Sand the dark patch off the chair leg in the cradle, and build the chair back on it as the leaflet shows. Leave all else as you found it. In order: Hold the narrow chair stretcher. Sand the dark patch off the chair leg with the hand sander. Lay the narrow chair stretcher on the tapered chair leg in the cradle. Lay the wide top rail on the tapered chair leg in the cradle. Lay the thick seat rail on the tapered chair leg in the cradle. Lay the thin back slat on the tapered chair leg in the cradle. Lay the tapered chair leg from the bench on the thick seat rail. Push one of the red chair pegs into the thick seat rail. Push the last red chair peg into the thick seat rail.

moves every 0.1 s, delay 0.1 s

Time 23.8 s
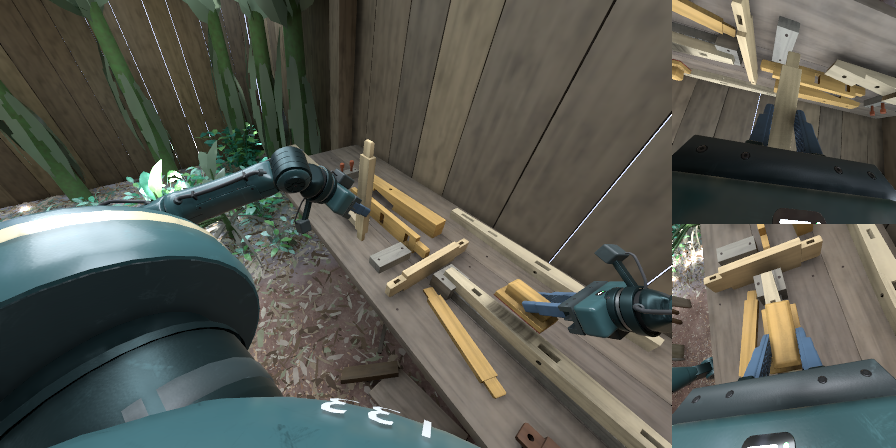C541 R598615322469577556588500548033e608586217 L515590367562567541444500583029e411571322 E542540

R496500502
hold
hold
hold
R499511498
R498522496
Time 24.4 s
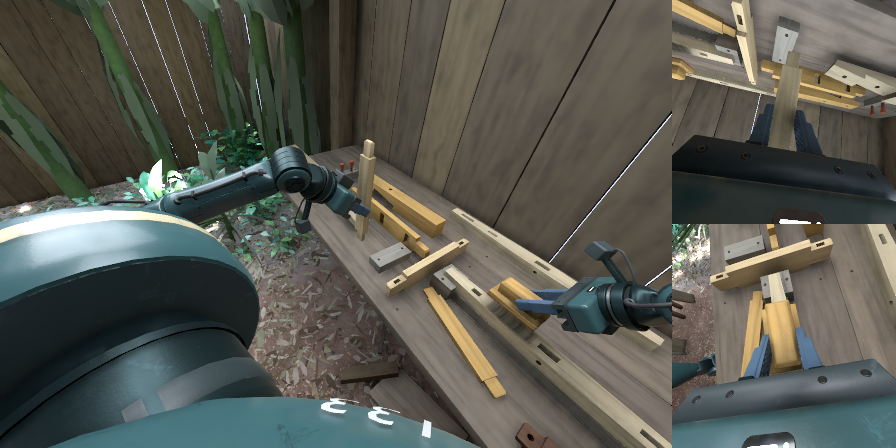C541 R596615323467576555586500551033e607587219 L515590367562567541445500583029e411571322 E542540

R498521497
R500514498
R500508500
R500505500
R500502500
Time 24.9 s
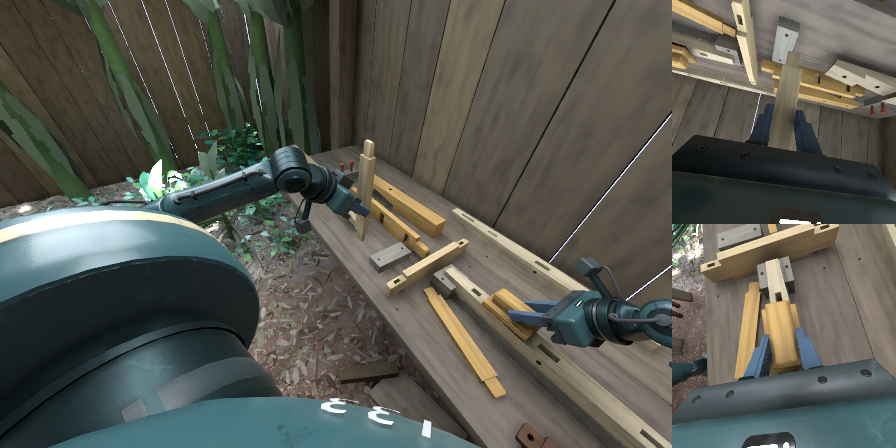C541 R595623322467577555586500551033e605589218 L515590367562567541445500583029e411571322 E542540

hold
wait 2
R500501500
R500504500
R504507492
R513507477
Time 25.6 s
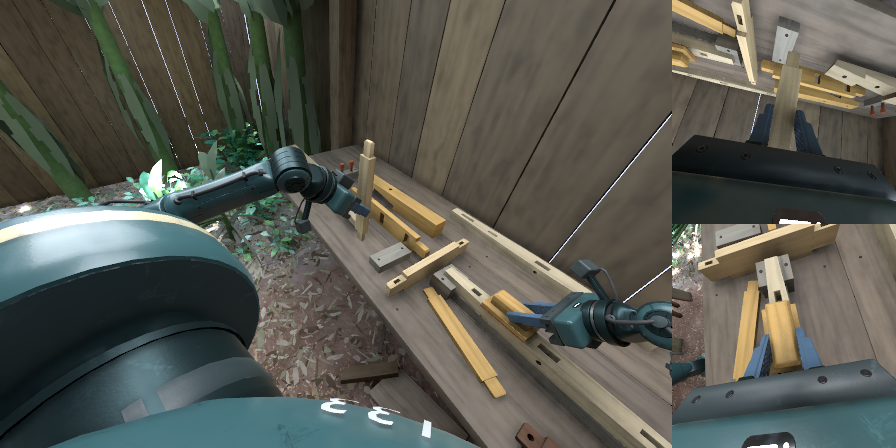C541 R596625322467576555586500551033e605590216 L515590367562567541445500583029e411571322 E542540

R516508473
R509509483
R498509502497500501500
R487509520
R478509532
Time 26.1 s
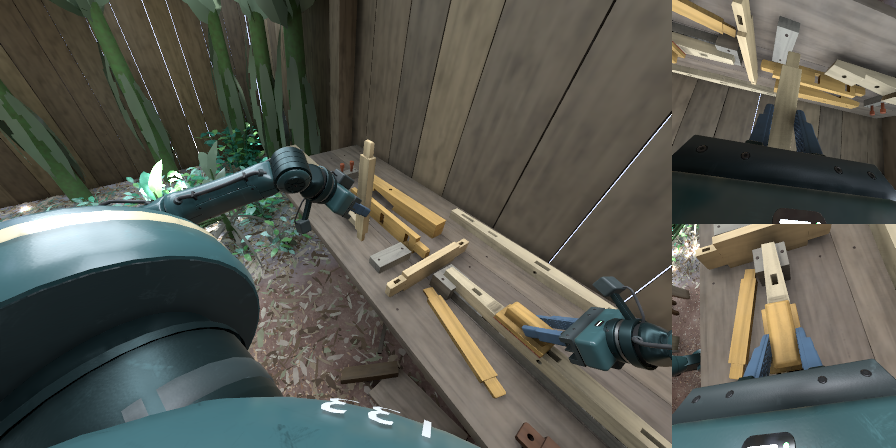C541 R600625317468576557586499551033e607590214 L515590367562567541444500583029e412571322 E542540

R475509537
R481508529
R490508514
R501508496
R511509478
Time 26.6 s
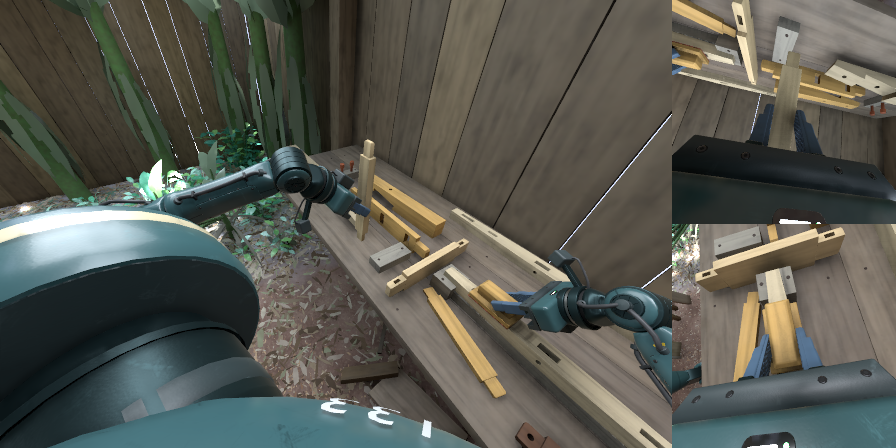C541 R592626330467576556586500551033e602589225 L515590367562567541445500583029e412571322 E542540

R520509464
R523509459
R518509468
R509509482
R498509501
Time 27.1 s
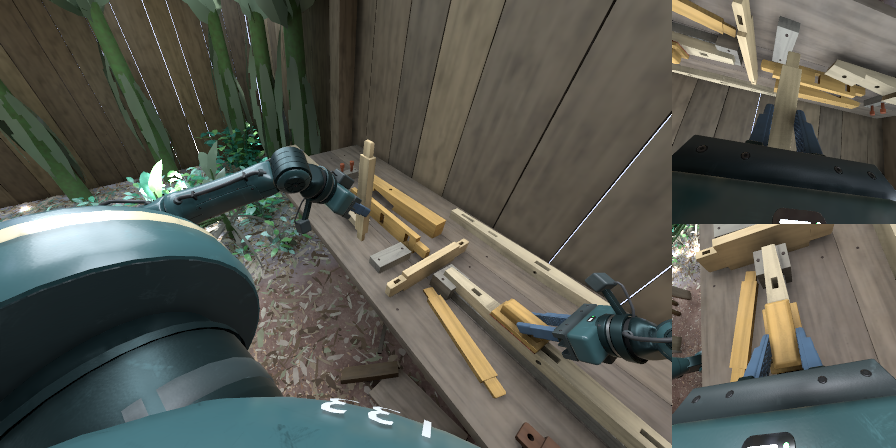C541 R600626316467576556586499551033e608590212 L515590367562567541445500583029e411571322 E542540

R488509519
R480509533
R476509538
R481509529
R489509514
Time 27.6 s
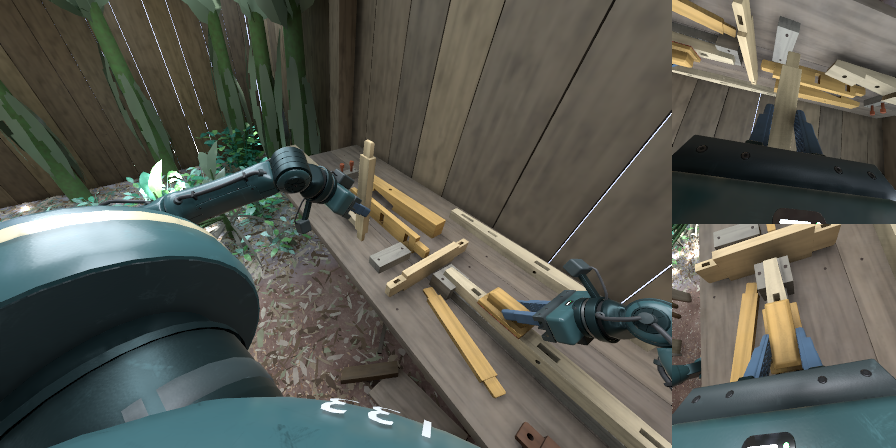C541 R593626328467576556586500551033e603589224 L515590367562567541444500583029e412571322 E542540

R501510495
R511510478
R519510464
R523510459
R519510467
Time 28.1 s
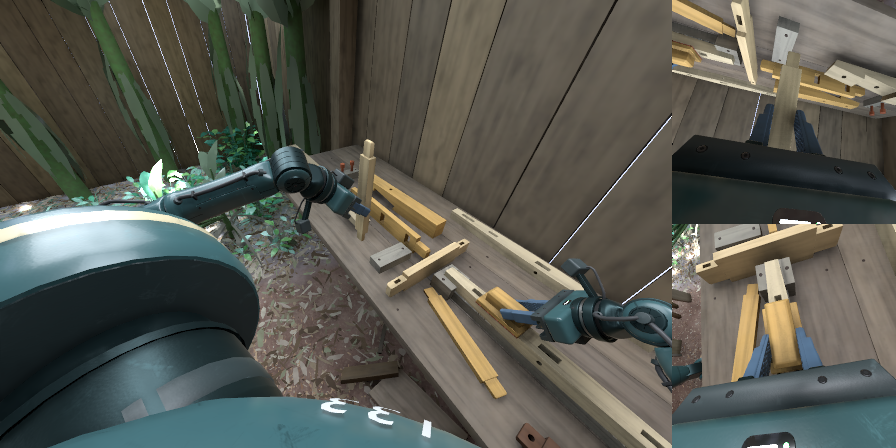C541 R596626323467576556586499551033e606589218 L515590367562567541445500583029e412571322 E542540

R509510483
R498510501
R488509519
R480509533
R476509538
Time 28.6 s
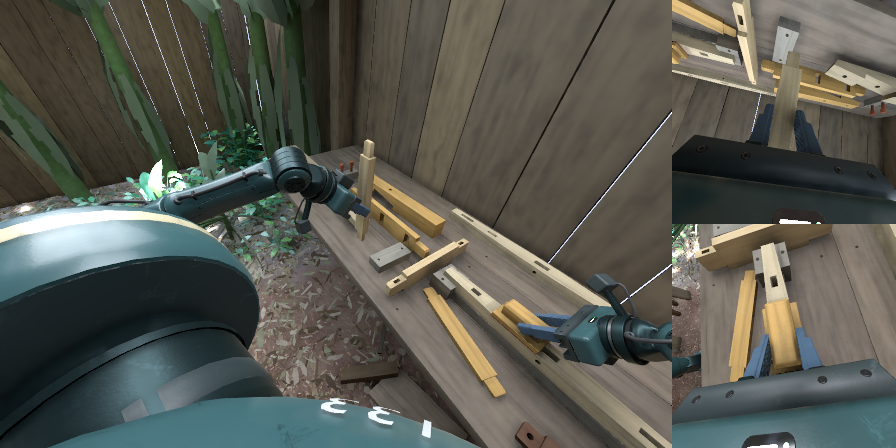C541 R597626321467576556586499551033e606589218 L515589367562567541444500583029e411571322 E542540

R481509529
R489510514
R501510495
R511510477
R519510464
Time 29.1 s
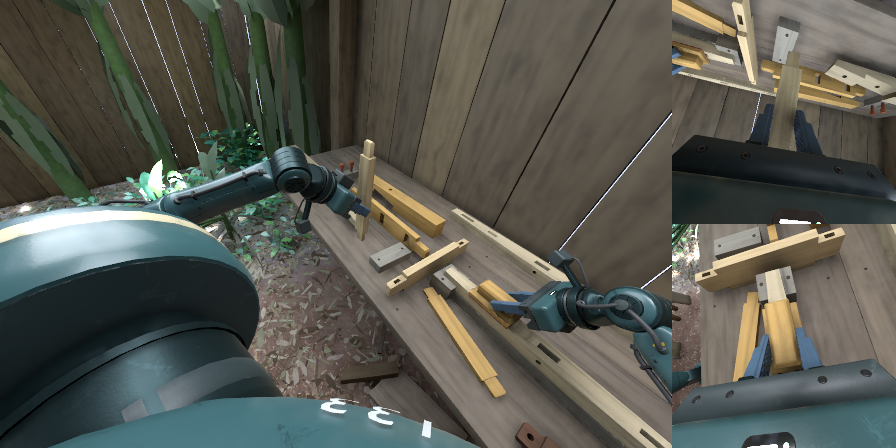C541 R592626329467576556586500551033e603589224 L515589367562567541445500583029e411571322 E542540

R523510459
R519510467
R510510482
R498510501
R488510519
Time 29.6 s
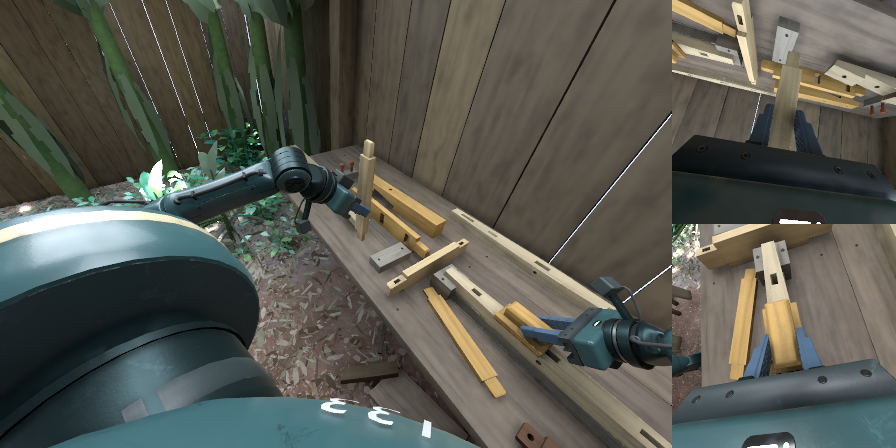C541 R600626315467576556586499551033e608589211 L515590367562567541444500583029e412571322 E542540

R484510525
R489510515
hold
hold
hold
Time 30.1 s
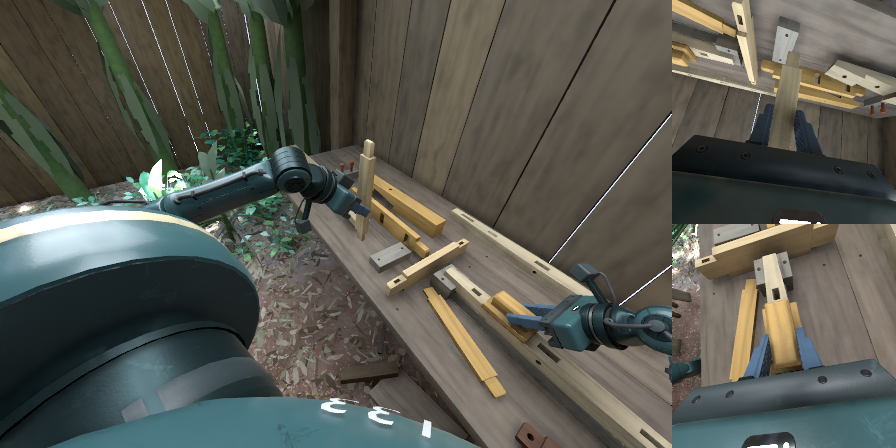C541 R596626322467576556586499551033e606589217 L515589367562567541445500583029e412571322 E542540

R493509508
R485509523
R483509526
R489510514
R500507496
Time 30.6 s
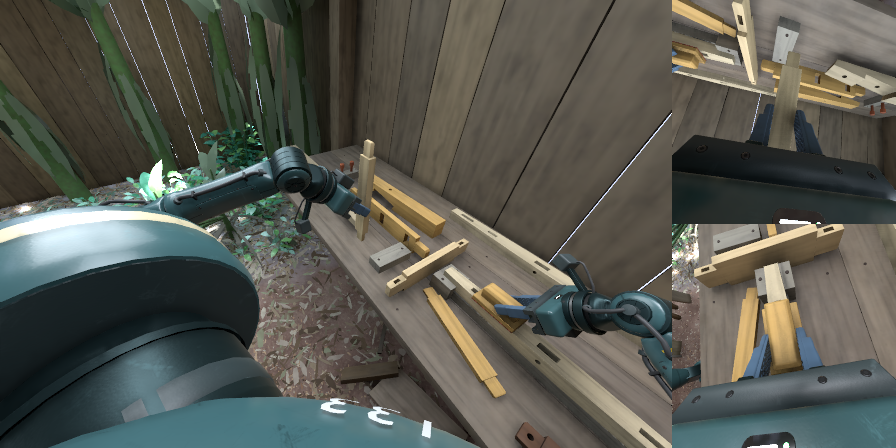C541 R592627329467576555586500551034e603588225 L515590367562567541444500583029e411571322 E542540

R511507478
R520508465
R523509461
R518509468
R509509482
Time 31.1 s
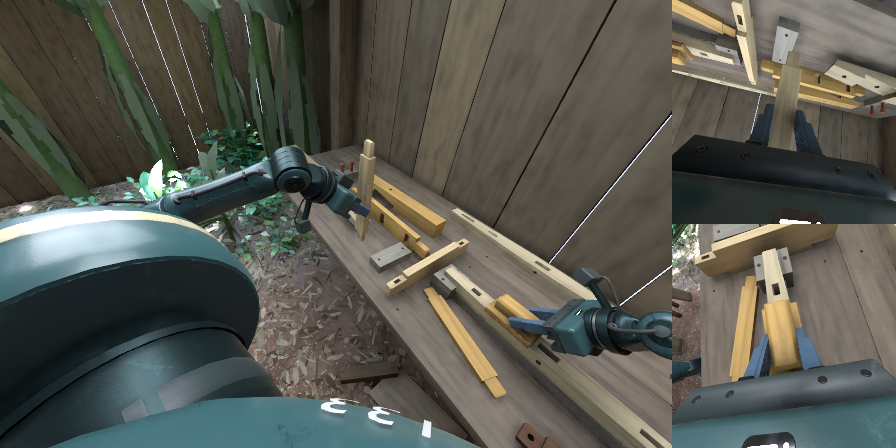C541 R599627317467576556586500551033e608589211 L515589367562567541445500583029e412571322 E542540

R498509502
R488509520
R480509533
R476509538
R481510529
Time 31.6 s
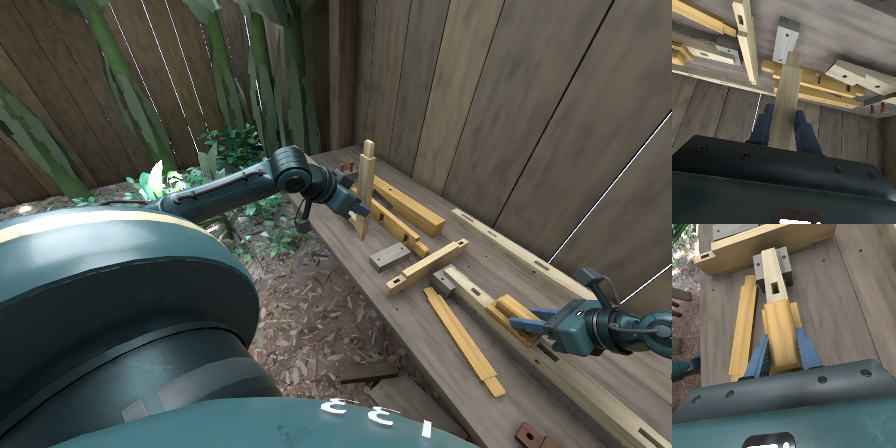C541 R595627324466576556586500551033e605588221 L515589367562567541444500583029e411571322 E542540

R490510514
R502510495
R511510478
R515510472
R510510481
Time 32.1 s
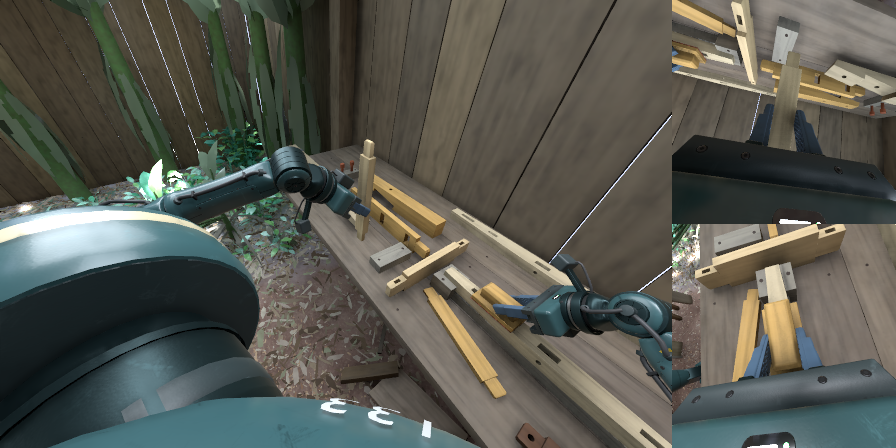C541 R594627325467576556586500551033e606588218 L515590367562567541445500583029e412571322 E542540

hold
hold
hold
R502499495
R504487492
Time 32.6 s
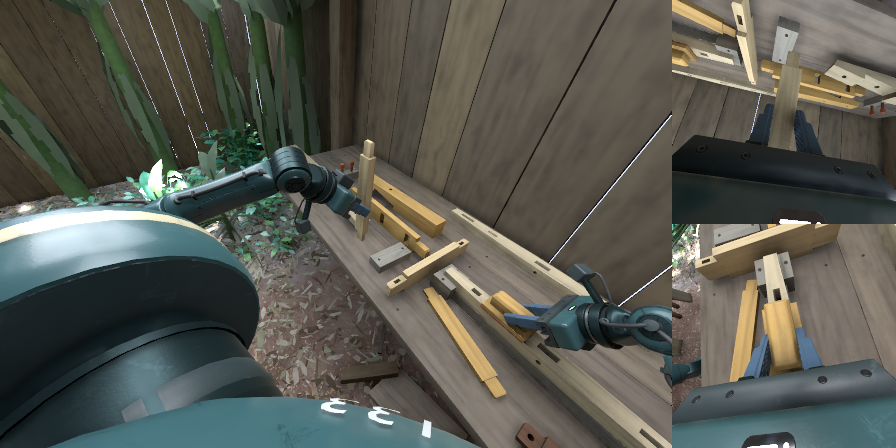C541 R596627323466576556586500551033e607589218 L515590367562567541445500583029e412571322 E542540

R507473487
R511465479
R516473470
R522481463
R524488460
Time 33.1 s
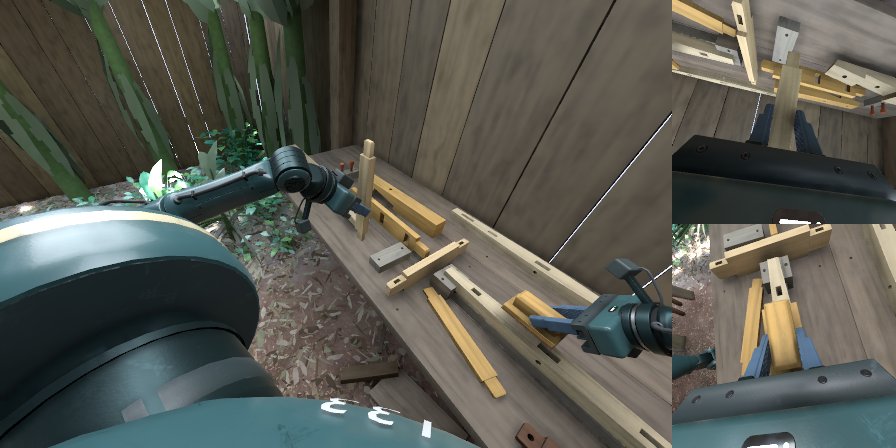C541 R602614311467577555586500551033e613583205 L515589367562567541445500583029e411571322 E542540

R524489460
R520490465
R517491471
R512494478
R508497486
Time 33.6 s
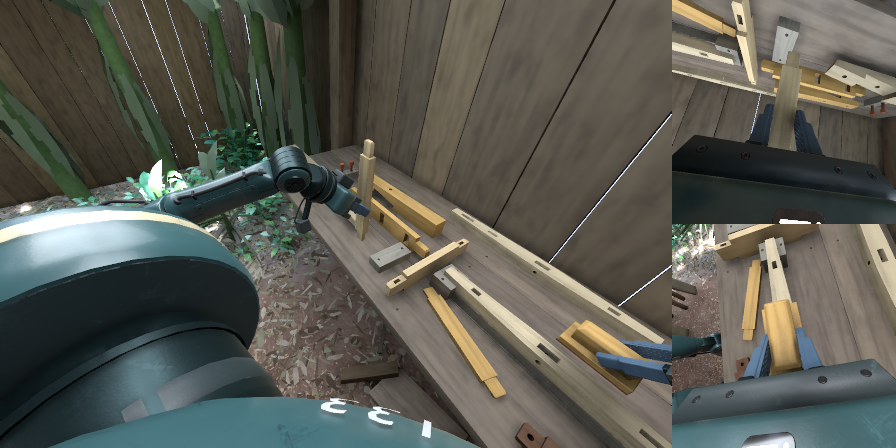C541 R613609292467577555586500551033e617579189 L515590367562567541445500583029e411571322 E542540

R504499493
hold
R500499499
hold
R501500500
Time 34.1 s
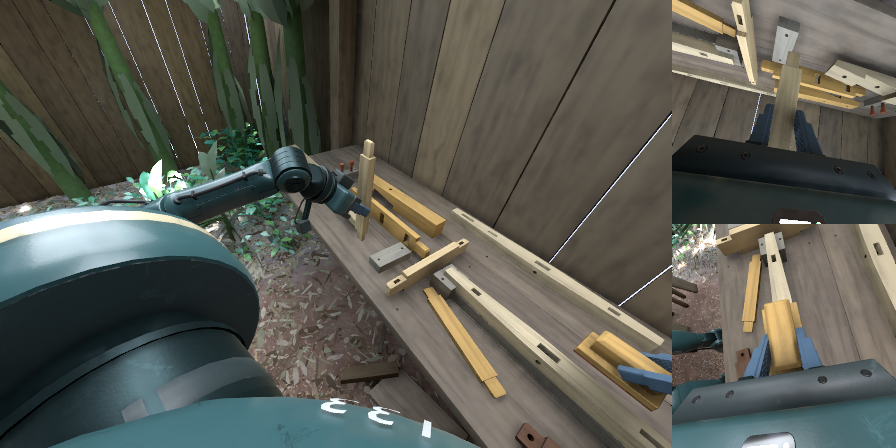C541 R614608290467577555586500552033e617578187 L515590367562567541445500583029e411571322 E542540

hold
R502501500500501500500
R511503499500507500500
R523508497500515501500
R537512495500523501500
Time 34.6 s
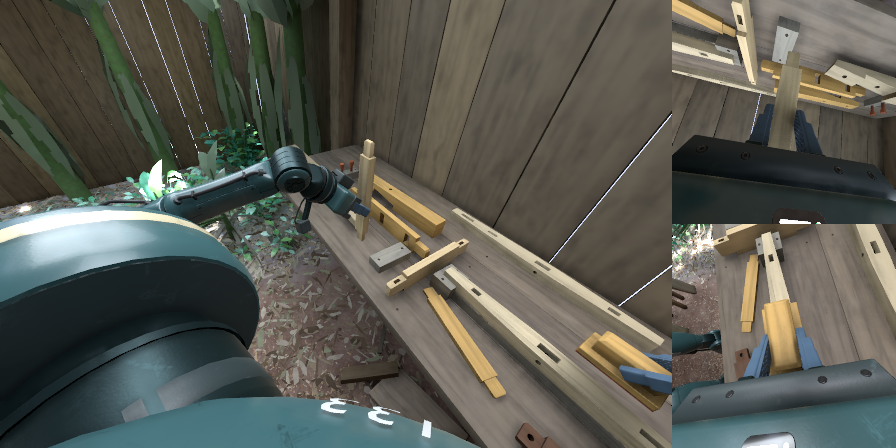C541 R618609289471577557589500545033e617578186 L515590367562567541445500583029e411571322 E542540

R546515494500529500500
R550517494500532500500
R550517493500532500500e496506495
R550517492500532500500
R549517492500532500500
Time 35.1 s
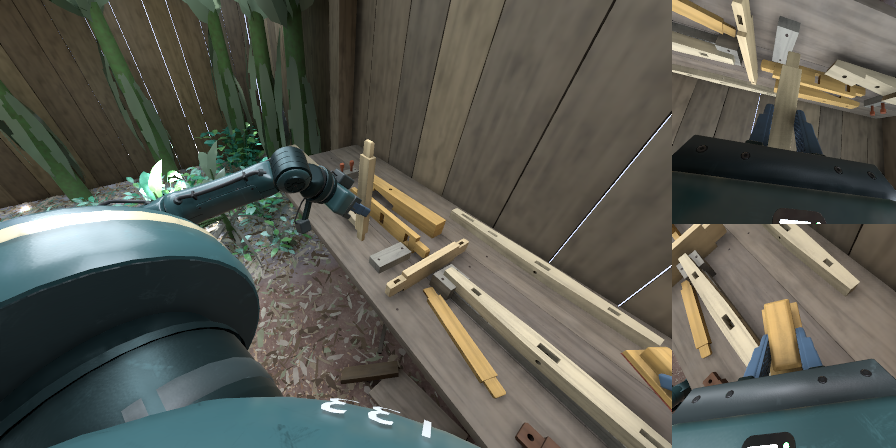C541 R643618286504577563600501492033e615580181 L515590367562567541445500583029e411571322 E542540

R551517492500532500500
R550517491500532500500
R550516490499532500500
R549516490499531499500
R545519491500529499500
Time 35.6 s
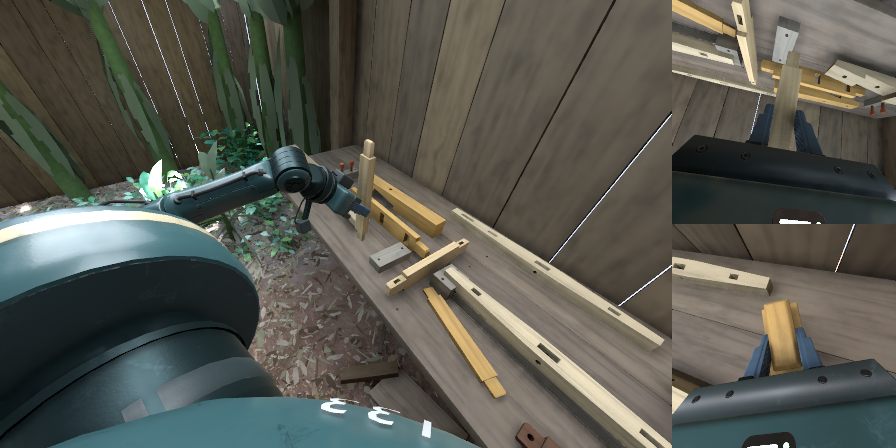C541 R670627282538578550578501438033e614584190 L515590367562567541444500583029e411571322 E542540

R537523492500525500500
R522522495500515500500
R507521499
R500516500
R500510500
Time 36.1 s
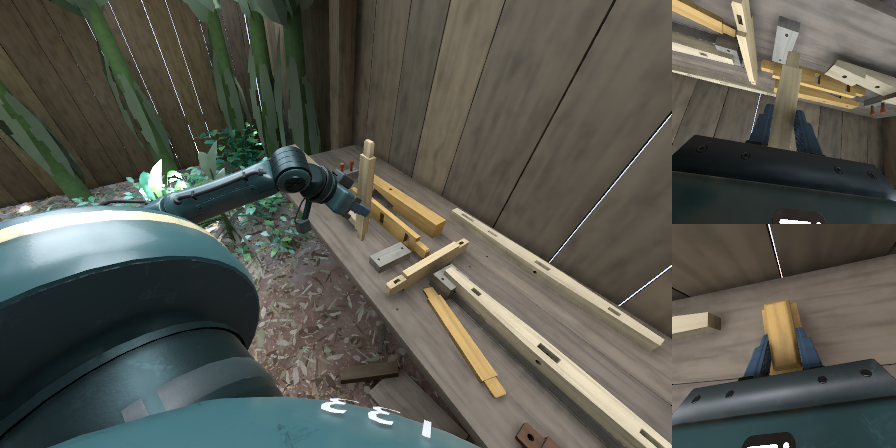C541 R683638279551578536557501418033e612587198 L515590367562567541445500583029e411571322 E542540

R500506500
hold
hold
hold
R500501500
R500503500
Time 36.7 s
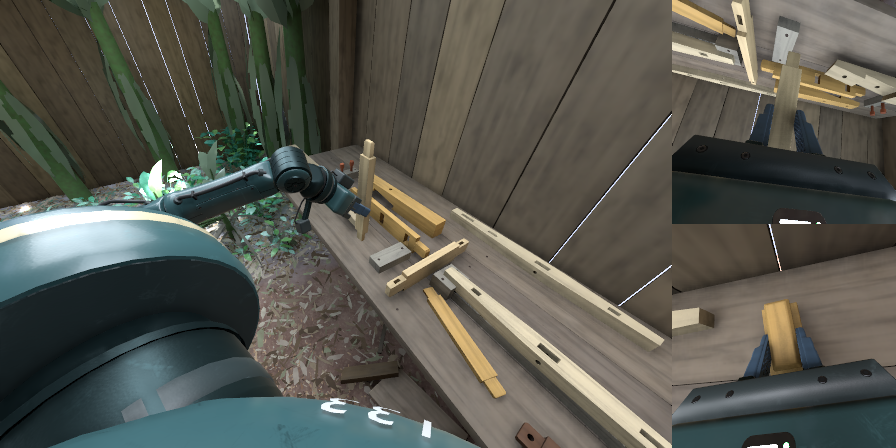C541 R683641279551578536557501418033e611588199 L515590367562567541445500583029e411571322 E542540

R499505500
R499506500
R500506500
R500500500500500500500
hold
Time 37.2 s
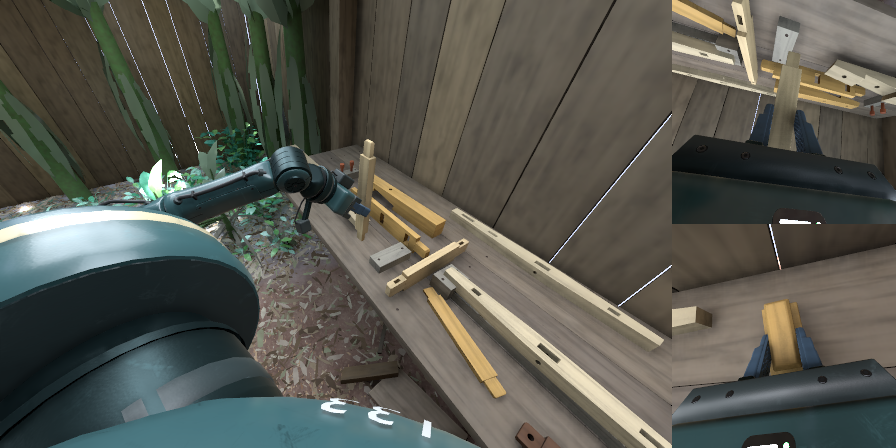C541 R683643279552577536557500418033e611588199 L515590367562567541445500583029e411571322 E542540

hold
hold
hold
hold
R500500500500500500529 L513502494
R500498499 L527504488
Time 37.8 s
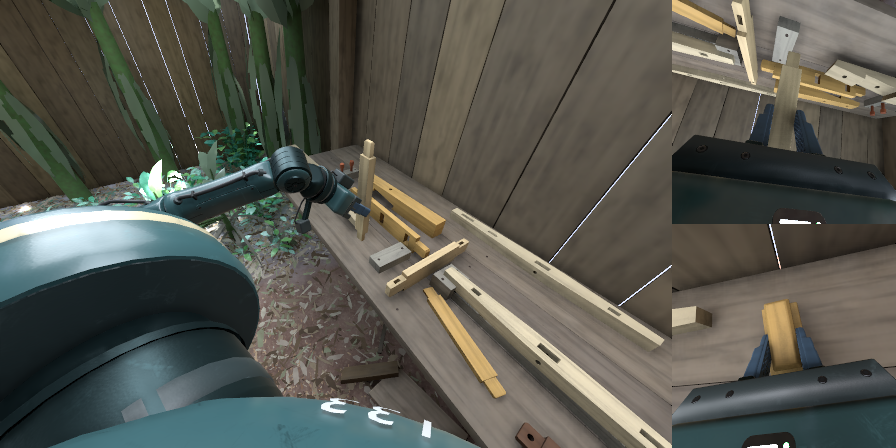C541 R683643279552578536557501418033e611588199 L515590366562567541444500583029e411571322 E542540

R497490498 L542506483500501500500
R493479495 L552508478
R490471493 L556508475
R489465492500501501500 L557508474500501499500
R487462492 L557508475
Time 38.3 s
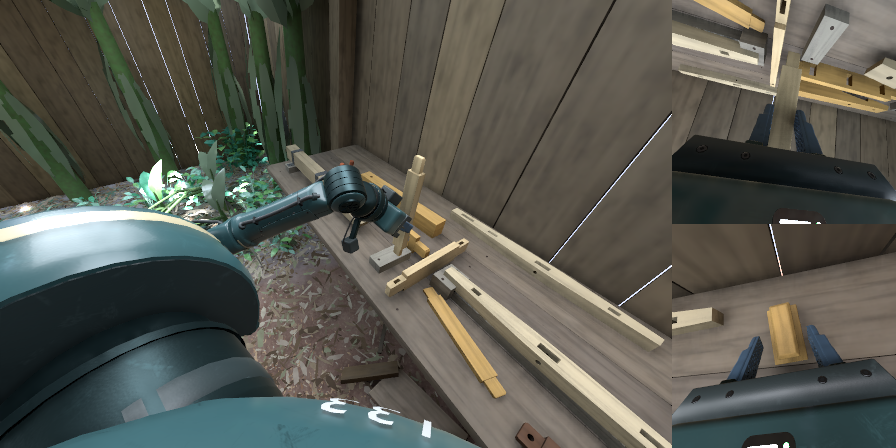C541 R679633276552578536557500418062e612587194 L541594356562567541445500584029e435586328 E542540

R485463491500500501500 L556508476500502500500
R478472490503500504500 L557508475
R470483489507502508500 L554508476
R457484485512503511500 L548507478500501499500
R446481481515504514500 L540506482
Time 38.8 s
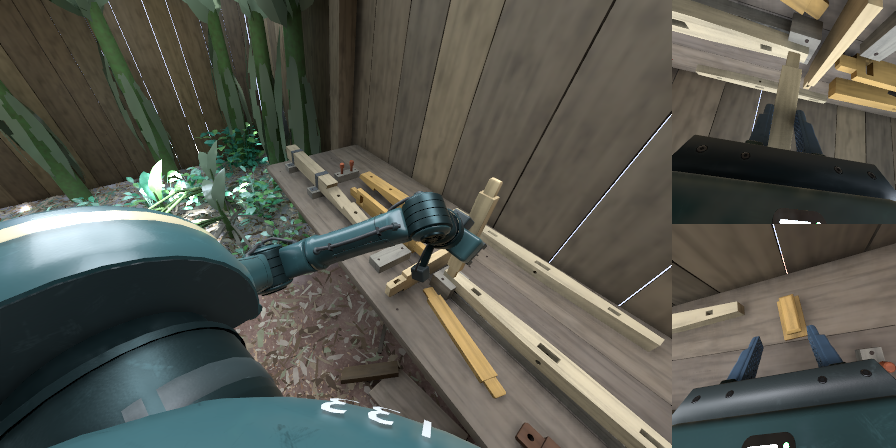C541 R664616270545579542553514417062e613582177 L573598342563567539448499585029e472596325 E542540

R441479479516504515500 L529504487
R441478480516504516500 L519504492
R451482484513503513500 L509502496
R465488489509502510500 L503501499
R481494494505501506500 L501500500500501500500
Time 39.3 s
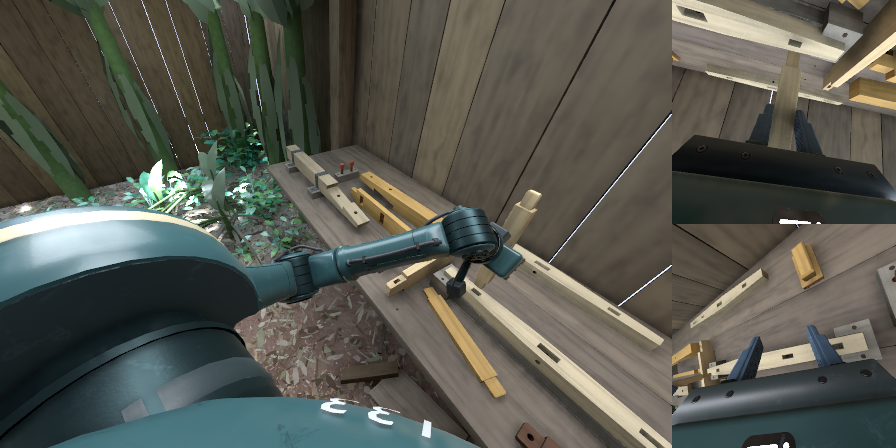C541 R638606260530575559541545421062e608572155 L583600338564567539448500585029e481596323 E542540

hold
R500500500
hold
L500500500
R500500500 L500502500
L499505500
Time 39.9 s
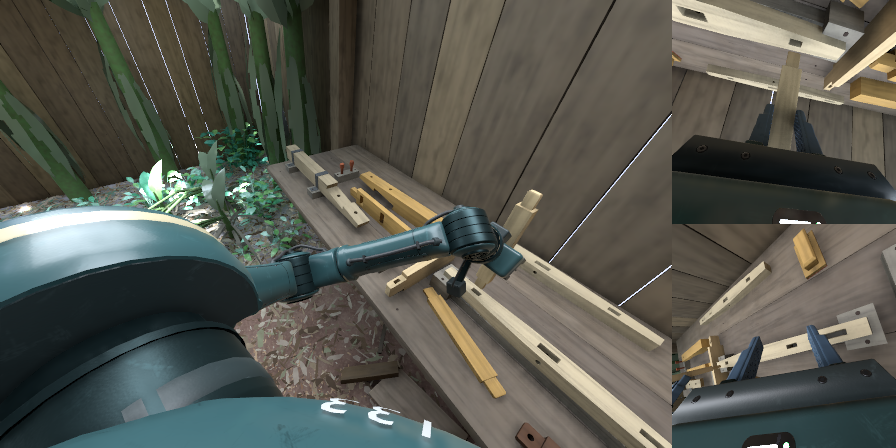C541 R636605260529575560540547421062e608571154 L583600338564567538449500586029e481596323 E542540

L499506499
L499506499
L499505499500500501500
L499505500
L499505500
